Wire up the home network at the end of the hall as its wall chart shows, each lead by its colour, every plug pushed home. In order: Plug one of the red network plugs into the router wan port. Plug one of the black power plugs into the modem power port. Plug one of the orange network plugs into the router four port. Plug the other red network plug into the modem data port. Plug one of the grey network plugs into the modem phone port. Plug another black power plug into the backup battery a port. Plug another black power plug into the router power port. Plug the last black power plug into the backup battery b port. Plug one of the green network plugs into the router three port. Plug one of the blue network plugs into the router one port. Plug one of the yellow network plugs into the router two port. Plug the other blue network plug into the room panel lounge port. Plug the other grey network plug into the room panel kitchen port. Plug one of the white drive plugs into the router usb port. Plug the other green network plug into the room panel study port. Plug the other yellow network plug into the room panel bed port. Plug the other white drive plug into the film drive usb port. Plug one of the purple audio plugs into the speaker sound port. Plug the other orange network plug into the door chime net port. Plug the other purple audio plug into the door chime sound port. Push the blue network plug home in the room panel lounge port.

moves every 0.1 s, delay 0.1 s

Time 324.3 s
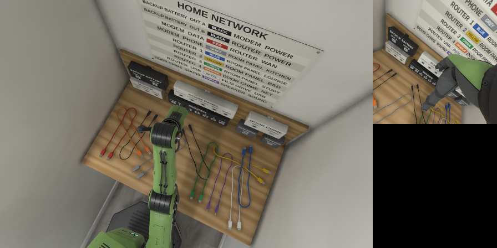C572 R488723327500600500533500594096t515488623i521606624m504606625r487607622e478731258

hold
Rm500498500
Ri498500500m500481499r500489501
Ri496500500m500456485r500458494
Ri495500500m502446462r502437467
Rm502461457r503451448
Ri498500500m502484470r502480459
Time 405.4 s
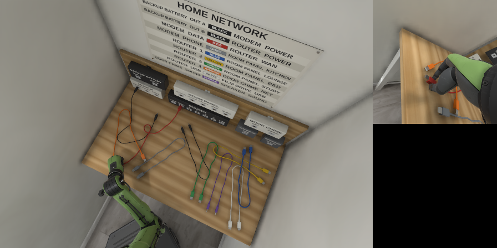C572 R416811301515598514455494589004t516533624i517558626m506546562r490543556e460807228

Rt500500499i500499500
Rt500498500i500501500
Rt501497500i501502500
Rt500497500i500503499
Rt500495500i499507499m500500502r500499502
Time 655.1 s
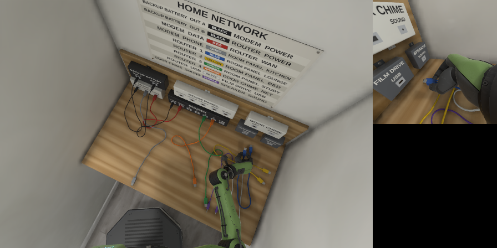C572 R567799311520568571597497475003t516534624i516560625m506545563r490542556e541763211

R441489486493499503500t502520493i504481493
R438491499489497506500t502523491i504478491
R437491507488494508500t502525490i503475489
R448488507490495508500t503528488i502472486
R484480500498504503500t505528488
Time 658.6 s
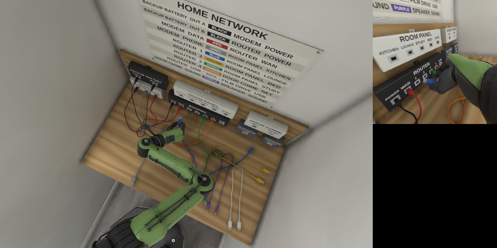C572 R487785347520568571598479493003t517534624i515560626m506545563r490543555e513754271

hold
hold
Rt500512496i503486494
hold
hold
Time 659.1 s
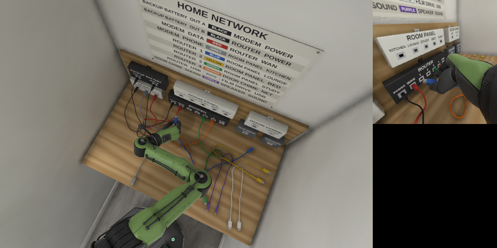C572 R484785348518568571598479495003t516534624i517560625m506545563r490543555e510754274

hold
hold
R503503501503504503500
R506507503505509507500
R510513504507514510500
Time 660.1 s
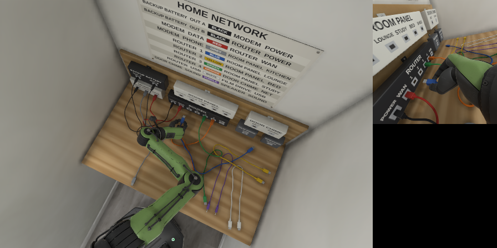C572 R493796353530564570591503459003t516534624i516560625m506545563r490543555e502765274

R506502518492504503500t503518494i503483493
R504501513495501502500t503520493i504480492
R502501506497500501500t503518494i503482493
Rt502513496i501487496m500501500
R500499500
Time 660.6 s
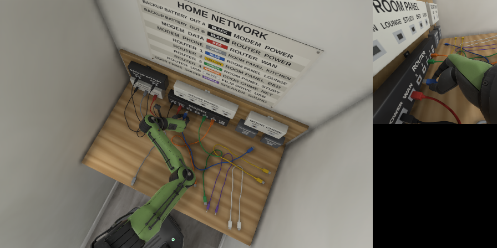C572 R495798359531573561588502453003t516534624i516559625m506545562r490543555e494767279

hold
Ri502487495
hold
hold
hold
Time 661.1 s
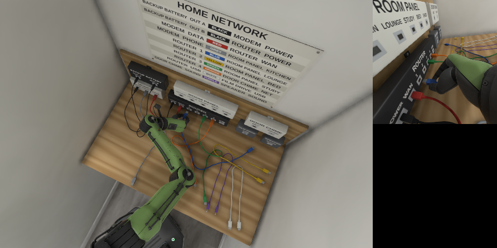C572 R495798360531573561588502453004t517534624i516560625m506545562r490543555e494767279

hold
R503499503496498499500
R507499506493497498500
R505499505495498499500
hold
hold
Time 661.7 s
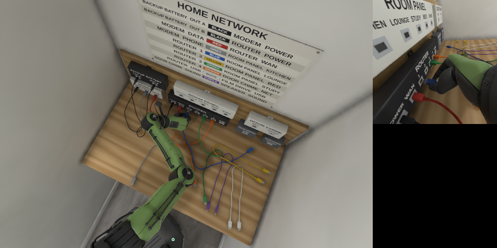C572 R497798361531576557590497456004t517534624i516560625m506545562r490543555e493766281

hold
hold
hold
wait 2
R500499500499499500500
R501499502497498499500
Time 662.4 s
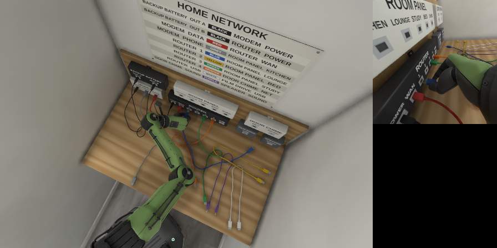C572 R497798361530576557590497456004t517534624i516560625m506545562r490543555e493766281

R502499504498499500500
R502499504
R502499504
R502499504
hold
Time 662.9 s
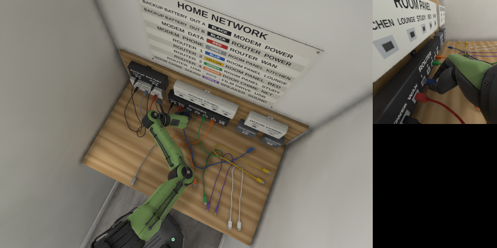C572 R498797363530577556590496457004t517534624i516559625m506545562r490543555e493766281

R500500501500500500500t501514496i502485495
Rt501517494i503482493
Rt502520493i504480492
R500500501t503526489i505474488
R501501503499500501500t504534484i506466482
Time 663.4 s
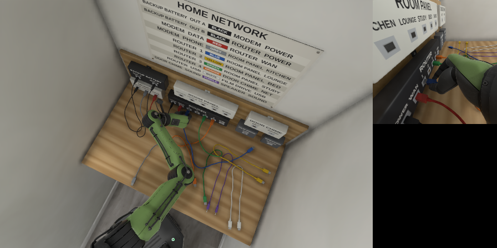C572 R498797363529577556590497457003t516535624i517560625m506545562r490543555e492766282

R501501505t504535482i506464479
R501501506t505535482
R501501507500499501500
hold
R500501504
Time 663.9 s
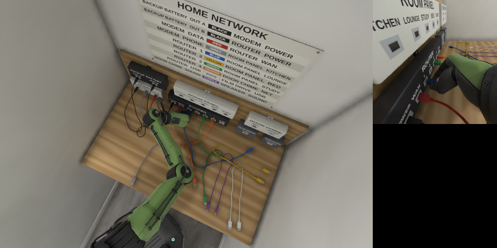C572 R498797365528579555590497457002t516536624i516560625m506545562r490543555e491765283

hold
hold
R500501506500500501500
R500500509500500502500
R500501510500499502500
R500501510t507533483
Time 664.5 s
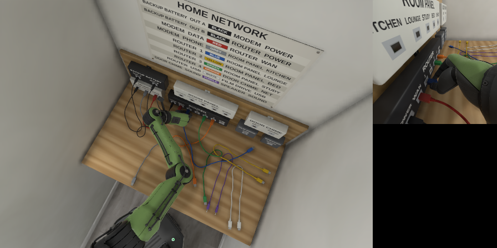C572 R498797365528579554590498457001t515537623i515561625m506545562r490543555e490765284

R501502510t506534482i508463480
R500502509
hold
hold
R500501509501498501500
R501501510
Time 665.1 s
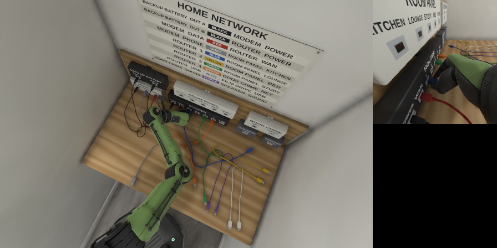C572 R498797366527580554590499457000t513539623i515563626m506545562r490543555e489765284

R501501511500499501500
R500501509500499501500
hold
hold
Rt503517493i504478492
R500502507t501500500i500499500
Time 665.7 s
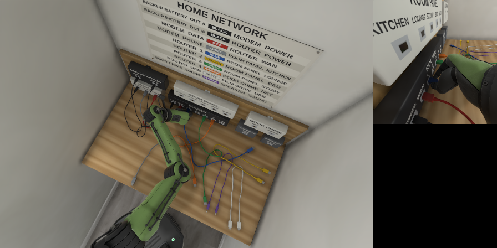C572 R498797367526580553590499457000t513539622i515564626m506545562r490543555e489765285

Rt500498500i500501500
Rt501497500i500501499
Rt500496500i500501499
Rt500496500
hold
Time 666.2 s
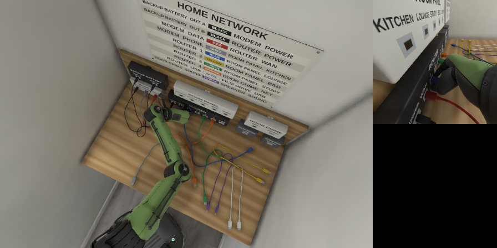C572 R498798369525580554591500458007t513535622i514569626m506545562r490543555e488765285

R499499500499500500500
R498494497499500499500
R496489492501500497500i501498500
R494484486504498495500
R493481481507495492500
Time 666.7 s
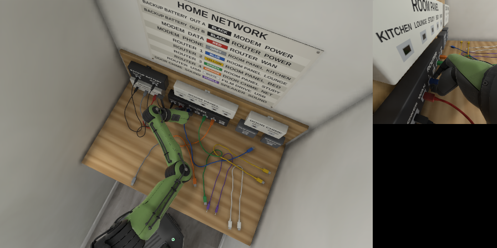C572 R497794366528578556591497459008t513534622i515568626m506545562r490543555e491764284

R494480475511490489500t501497501i500498500m500499504r500499504
R496481471513486486500t502496502i500498500m500498507r500499505
R502487472507485485500t502496502i500498500m500497505r500499505
R506493478500488485500t501497501m500498505r500499506
R505498488498494490500r500499505
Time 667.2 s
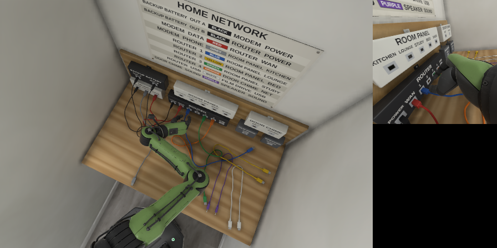C572 R496785353530562573595479479009t515530624i515566626m506542569r490541562e510752275

Rr500499504
R500500500499500500500m500500502
hold
Rm500501502
R500497500500500500500e500497500
R500492500e500492500
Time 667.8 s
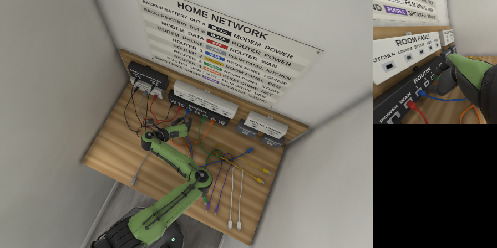C572 R497785352530562572595476481010t515529624i515566626m507542572r490540566e511751274

R500485500m500501501e500485500
R500480500e500480500
R500475500e500477501
R500472500e500476502
R500472499e500476501
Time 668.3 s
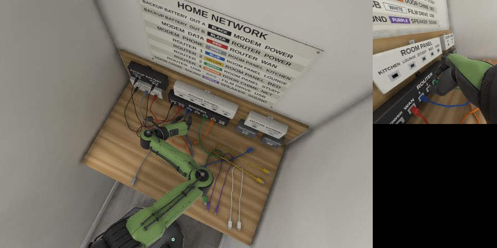C572 R497777352531562572595476481011t515529624i515566626m507543574r490540566e511743275

R501474499e500476501
R501477499e500477500
R501478500e500478500
R501477499e500478500
R500476499e500477500
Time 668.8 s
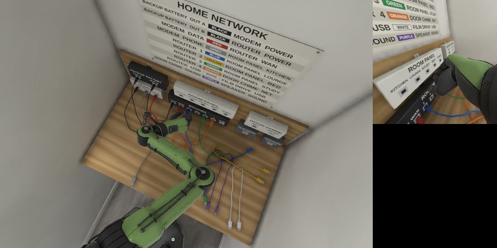C572 R497762352531562572595475480011t515529624i515566626m507543574r490540566e511728275

R500475499e500477500
R500476500e500477500
R501476500e500477500
R501477500e500477500
R501477499e500477500
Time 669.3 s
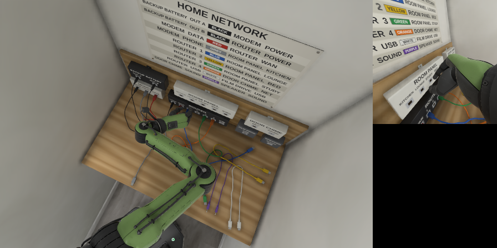C572 R497750352531562572595475480011t515529624i515566626m507543574r490540566e511718275

R500477499e500478500
R500480499e500479499
R500485500e500482499
R501492500e500490499
hold
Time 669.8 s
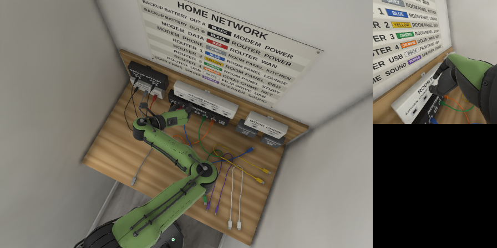C572 R497740352530562572595476481011t515529624i515566626m507543574r490540566e511706274

hold
hold
R499499500
hold
R502502497498500498500
R507508491493501495500
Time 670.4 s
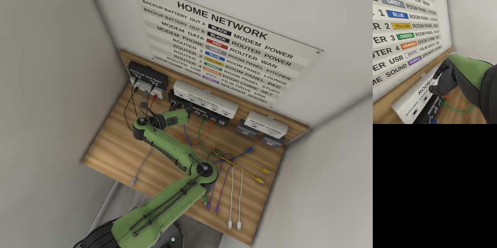C572 R497739352530562572595476481011t515529624i515566626m507543574r490540566e511705274

R514516485487501491500
R523524480481501488500
R530528477477501485500
R535529474474501484500
R539529471472502484500
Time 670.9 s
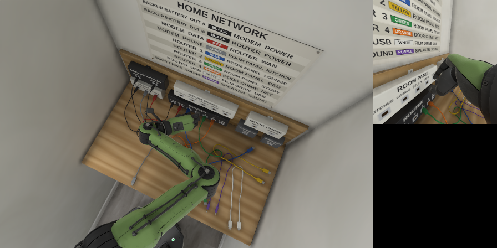C572 R509751342545574550587452491011t515529624i515566626m507543574r490540566e514706270

R541527468472502484500
R541524467472502485500
R542522467472502486500
R542525470471500489500
R539532477471494494500
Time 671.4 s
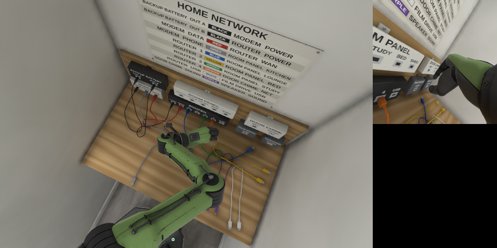C572 R530763325566574513573433516011t515529624i515566626m507543574r490540566e517706264

R537538480471490499500
R538539479470489500500
R540537476470489501500
R541534473471489501500
R542530470473489501500
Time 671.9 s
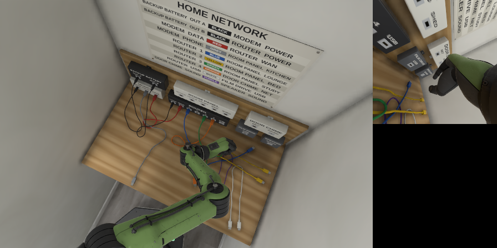C572 R554784310570569482561454564011t515529624i515566626m507543574r490540566e522707255

R542526467474490501500
R542523465475491501500
R541519463477491501500
R536518467482494503500
R526521476491498505500
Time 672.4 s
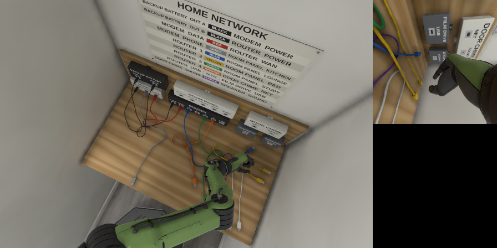C572 R574795293574558466550487586011t515529624i515566626m507543574r490540566e524707248

R516523486498502507500
R509519492501503506500
R504513495501502504500
hold
R500501499
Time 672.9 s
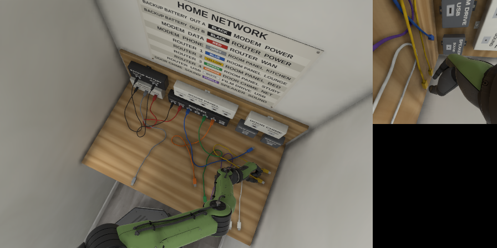C572 R583805285568562461551499586011t515529624i515566626m507543574r490540566e522714243

hold
hold
R503506499502500503500
R505511498502500505500
R505512497502501505500
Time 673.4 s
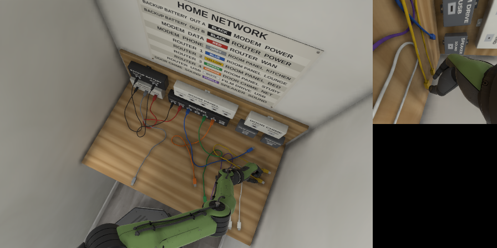C572 R584808285565566462551499586011t515529624i515566626m507543574r490540566e521716243

R504509498501501503500
R503506498501501502500
R501504499
R501502499
R501500500500500500500
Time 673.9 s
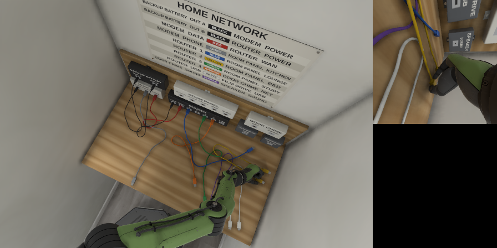C572 R585811284562568462552500585011t515529624i515566626m507543574r490540566e519719243

R500500500
Rt500504500i500495500
Rt500505500i500494500
Ri500493500
Rt500504500i501493500
Rt501505499i501493498
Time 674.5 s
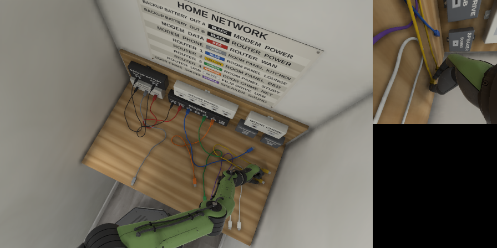C572 R585811284562569462552500585005t515532625i515561626m507543574r490540566e519719243

Rt502516494i503483493m500500498r500500498
Rt503526489i505475488m500500497r500500497
Rt502518493i503483493m500500497r500500497
Rt501512496i502487495m500500497r500500497
Rm500500497r500500497
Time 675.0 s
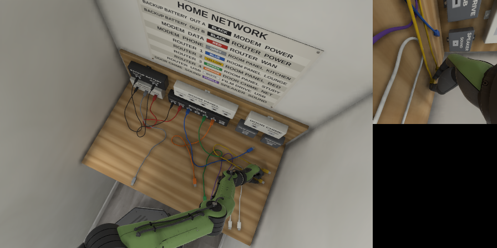C572 R585811284562569462552500585002t515534624i516559625m507544571r490540563e519719243

Rm500500497r500500497
Ri502487496m500500497r500501497
hold
R500498500m500500497r500501498
R498488501500498497500
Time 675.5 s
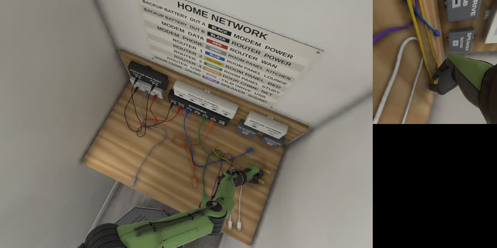C572 R585811284562569462552500585003t515533624i516559626m507544567r490541558e519719243

R494476504499496495500m500500497r500501498
R485468512500493494500
R477465523502492494500t502516495i503484494m500501498r500501499
R470468534503491495500t502519493i503481492
R465473542503491496500t503521492i504479491
